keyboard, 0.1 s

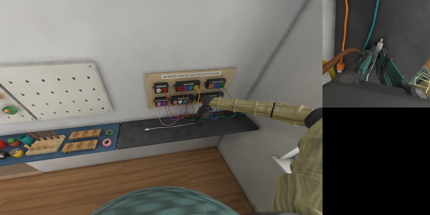R 333 698 632, -2 100 8, 20 8 -98, 11. Base. Camera 1437, 0 65 76, 100 0 0

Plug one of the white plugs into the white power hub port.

> r4 s2 x11
